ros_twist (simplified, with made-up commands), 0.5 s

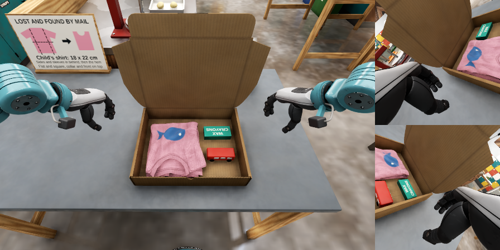R 483 -259 146, 0 0 -100, 90 43 0, 53, tips 15 12 124, 21 80 125, 4 81 126. L 482 244 143, 0 0 -100, -91 42 0, 32, tips 15 -24 125, 21 -70 126, 4 -70 125. Base. Head 0 52. Camera 142 0 558, 62 0 -79, 0 -100 0

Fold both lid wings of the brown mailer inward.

right_twist: {linear: {x: 0.011, y: -0.007, z: 0.016}, angular: {x: 0.19, y: 0.02, z: -0.10}}
right_gripper: {position: 0.048}
right_thumb: {thumb_x: 0.001, thumb_y: 0.009, thumb_z: 0.000}
right_index: {index_x: 0.000, index_y: -0.003, index_z: 0.000}
right_middle: {middle_x: 0.000, middle_y: -0.005, middle_z: 0.000}
left_twist: {linear: {x: 0.010, y: 0.007, z: 0.017}, angular: {x: -0.21, y: 0.01, z: 0.10}}
left_gripper: {position: 0.045}
left_thumb: {thumb_x: 0.000, thumb_y: 0.014, thumb_z: 0.000}
left_index: {index_x: 0.000, index_y: -0.014, index_z: 0.000}
left_middle: {middle_x: 0.000, middle_y: -0.013, middle_z: 0.000}
cmd_vel: {linear: {x: 0.000, y: 0.000}, angular: {z: 0.000}}
head: {pan: 0.00, tilt: 0.00}
